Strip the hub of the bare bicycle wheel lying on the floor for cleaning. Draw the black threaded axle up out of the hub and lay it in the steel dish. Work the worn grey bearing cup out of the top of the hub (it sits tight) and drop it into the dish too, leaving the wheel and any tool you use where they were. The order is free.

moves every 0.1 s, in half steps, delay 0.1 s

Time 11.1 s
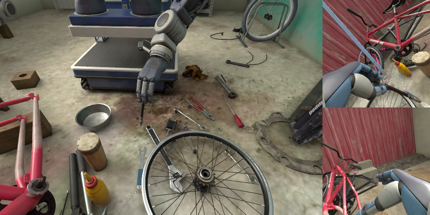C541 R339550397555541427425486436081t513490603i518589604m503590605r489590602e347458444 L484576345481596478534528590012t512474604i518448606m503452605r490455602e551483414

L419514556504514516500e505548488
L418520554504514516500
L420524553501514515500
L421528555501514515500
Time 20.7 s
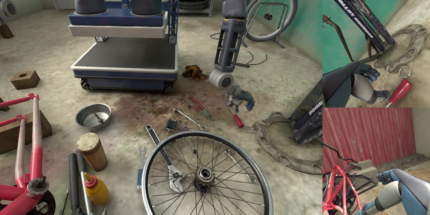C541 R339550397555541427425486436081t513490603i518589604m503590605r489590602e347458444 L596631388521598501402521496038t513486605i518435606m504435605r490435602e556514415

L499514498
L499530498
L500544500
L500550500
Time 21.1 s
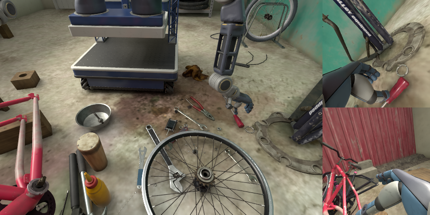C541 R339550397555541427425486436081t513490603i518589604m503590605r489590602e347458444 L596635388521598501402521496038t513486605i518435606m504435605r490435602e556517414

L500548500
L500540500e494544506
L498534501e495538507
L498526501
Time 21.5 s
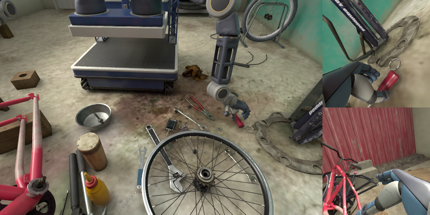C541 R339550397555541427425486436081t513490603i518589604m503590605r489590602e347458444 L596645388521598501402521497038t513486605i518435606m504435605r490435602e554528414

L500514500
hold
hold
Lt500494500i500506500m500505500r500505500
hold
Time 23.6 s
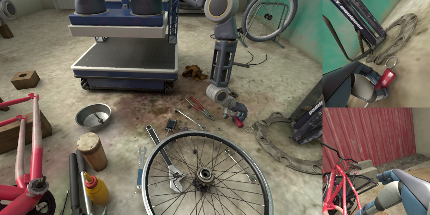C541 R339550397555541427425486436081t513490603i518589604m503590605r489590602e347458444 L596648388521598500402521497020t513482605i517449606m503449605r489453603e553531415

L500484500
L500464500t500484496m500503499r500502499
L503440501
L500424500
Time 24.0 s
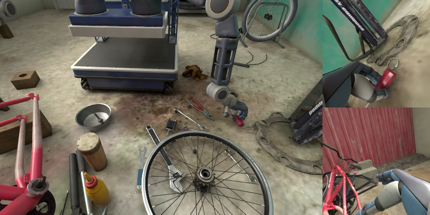C541 R339550397555541427425486436081t513490603i518589604m503590605r489590602e347458444 L596645388521598500402521497020t513482605i518449605m503450605r490453602e554528415

L496418497e511418499
Re498500501 L489418492500502500500e508422502
Re503502494 L478420485497510504500e505420504
L466422475494520506500e500416504
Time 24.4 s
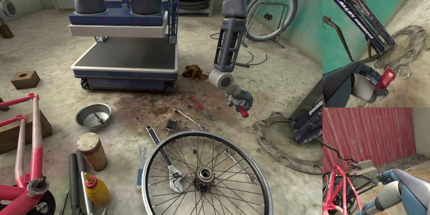C541 R339549397555541427425486436081t513490603i518589604m503590605r489590602e347458444 L595628387521598500402521497020t513482605i518449605m503449605r489452602e556511414

L455422468490526508500e497418506
L444426460490530508500e497424511
L439428456489530508500
L439430456489532508500
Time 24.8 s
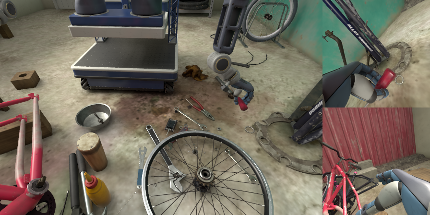C541 R339549397555541427425486436081t513490603i518589604m503590605r489590602e348458443 L585612380515598491402517514020t513482605i518449605m503449605r489452602e556493416

L438430454489532508500
L438432454489532508500
L438432454489532508500e491446521
L436434453489532508500
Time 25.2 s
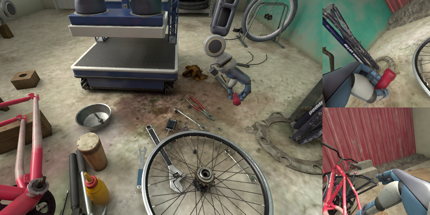C541 R339550397555541427425486436081t513490603i518589604m503590605r489590602e347459443 L571597370506598480407513536020t512482605i518449605m503449605r489452602e554479418

L436438453487532509500
L435444451487534509500
L437450452489534508500
L437456452489534508500
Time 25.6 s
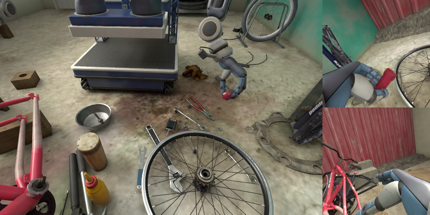C541 R339550397555541427425486436081t513490603i518589604m503590605r489590602e348459443 L556584359493596471418511556020t512482605i518449605m503449605r489452602e552470423

L436462450487532509500
L435466451487532509500
L435472451487534509500t499484496i499511496e517518511
L436478450487534509500
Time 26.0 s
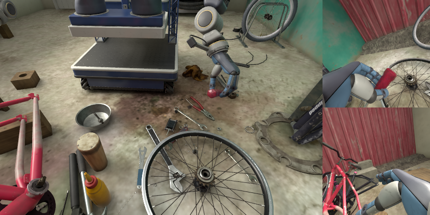C541 R339550397555541427425486436081t513490603i518589604m503590605r489590602e348459443 L542575348479592467434512574020t512482604i518449605m503449605r489452602e552468424

L436484450487534509500
L436490450489534508500
L436496450489534508500
L434498450487534509500
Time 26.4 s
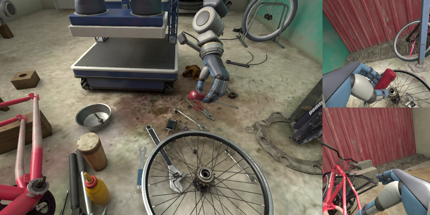C541 R339550397555541427425486436081t513490603i518589604m503590605r489590602e348459443 L527572338464587466454515587020t511482604i517449605m503449605r489452602e556475425

L434500450487532509500
L435500451487532509500
L436500450487534509500
L440502453489532508500
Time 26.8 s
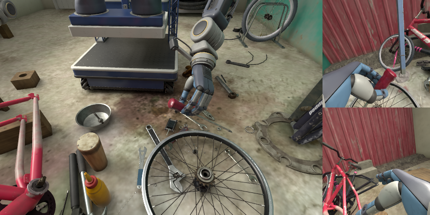C541 R339550397555541427425486436081t513490603i518589604m503590605r489590602e348459443 L512572327450581469476521595020t511482604i517449605m503449605r489452602e559490422

L447510458490528508500
L457518467491522505500
L476526481495512503500
L490528494t501484497
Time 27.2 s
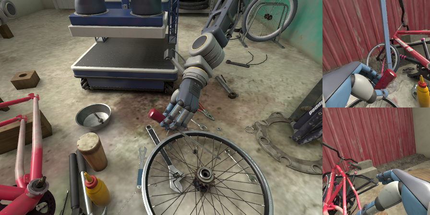C541 R339550397555541427425486436081t513490603i518589604m503590605r489590602e348459443 L500575318440576475495527596020t511482604i517449605m503449605r489452602e560510419

L498516501498500501500
L501504502
hold
hold
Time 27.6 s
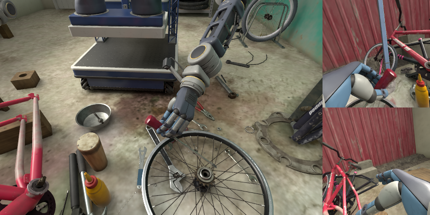C541 R339550397555541427425486436081t513490603i518589604m503590605r489590602e348459443 L499579317439575475496528596020t511482605i517449605m503449605r489452602e559517419

L494512501501498506500
L489528501504498511500
L488534502505498513500
L489528501504498511500
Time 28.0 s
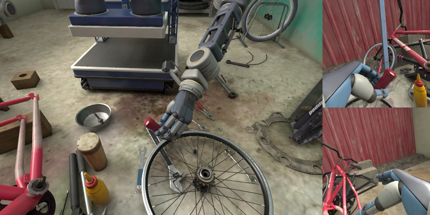C541 R339550397555541427425486436081t513490603i518589604m503590605r489590602e348459443 L497582317436573476494527596020t511482605i517449605m503449605r489452602e559522419

L494516501501500506500
hold
hold
hold
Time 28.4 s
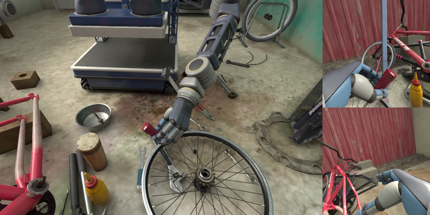C541 R339550397555541427425486436081t513490603i518589604m503590605r489590602e348459443 L496586317432570477492525597020t511482605i517449605m503449605r489452602e558529420

L503506501
L505516502499500498500
L504520500
L502516499
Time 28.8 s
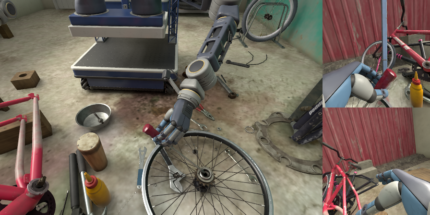C541 R339550397555541427425486436081t513490603i518589604m503590605r489590602e348459443 L496588317433570476492525596020t511482605i517449605m503449605r489452602e558530421

L502514499499500498500t502484497i500512496
L504512500498500496500
L504512500500500496500
L504512500500500496500
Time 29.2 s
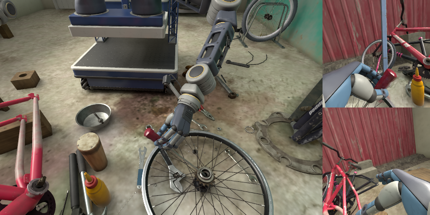C541 R339550397555541427425486436081t513490603i518589604m503590605r489590602e348459443 L497592317434571476493526596020t512482605i518450605m503449605r489452602e557534421

L500510500499500494500
L494512501498500492500
L484512504497500486500
L478514505498500483500
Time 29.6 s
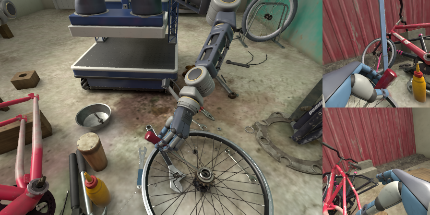C541 R339550397555541427425486436081t513490603i518589604m503590605r489590602e348459443 L497595317437574476494527596020t512482605i518450605m503450605r489452602e556534420

L480512504499500485500
L486508503499500489500
L492504502499500494500
hold
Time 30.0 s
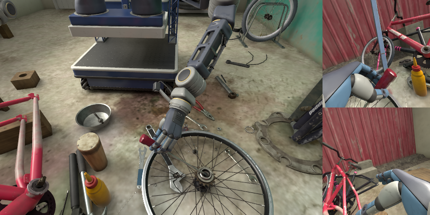C541 R339550397555541427425486436081t513490603i518589604m503590605r489590602e348459443 L493598318445580474497529596020t512482605i518450605m503450605r489452602e554527414

hold
Lt502484496r500501500
Lt502480495i499513495m500504499r500502500
L494504501498500496500t503469489i498519491m500507497r501504499
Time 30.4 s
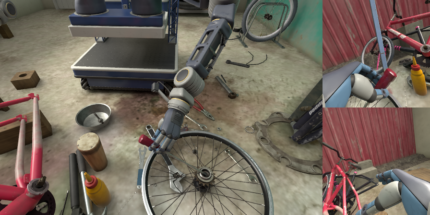C541 R339550397555541427425486436081t513490603i518589604m503590605r489590602e348459443 L493599318446580474497529596020t512482605i518450605m503450605r489452603e554526414

L488508502497500490500t504464485i498522489m501508496r501505498
L481510503498500488500t504462484i496524488m501510496r501506498
L481510503498500488500
L480514504498500488500i497525488
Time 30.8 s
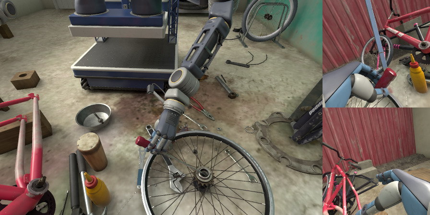C541 R339550397555541427425486436081t513490603i518589604m503590605r489590602e348459443 L490601318451583473499531595018t513481605i519450605m504450605r490453603e551523410

L484512504498500488500
L486512503498500488500
L488512502499500489500
L490512503500500491500
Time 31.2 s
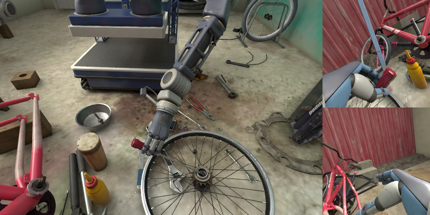C541 R339550397555541427425486436081t513490603i518589604m503590605r489590602e348459443 L487604319459586471502533595018t513481605i518450606m504451605r490453603e547519404

L493510504501500493500
hold
hold
hold
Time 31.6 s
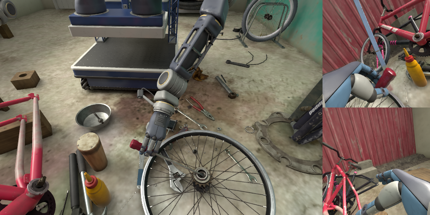C541 R339550397555541427425486436081t513490603i518589604m503590605r489590602e348459443 L486605319462588471503533594018t513481605i518450606m504450606r489453603e544517402

L497508504501500497500
L496512505500500496500
L495514503
L495514503501500497500
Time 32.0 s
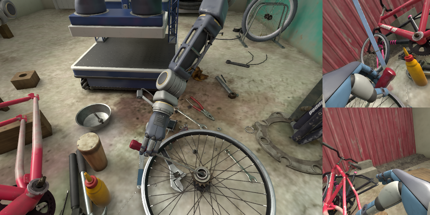C541 R339550397555541427425486436081t513490603i518589604m503590605r489590602e348459443 L486605319464588470504534594018t513481605i518450606m504450606r489453603e544516401

L494516506502500495500
L494518506502502495500
L494520506500502496500i498523490m500511495r501507497
L492522507501500497500
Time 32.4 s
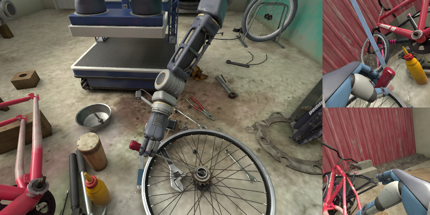C541 R339550397555541427425486436081t513490603i518589604m503590605r489590602e348459443 L485605319467589469505534594018t513480605i518450606m504450606r490453603e542515399

hold
hold
L492524507504500498500
L492524507503500496500
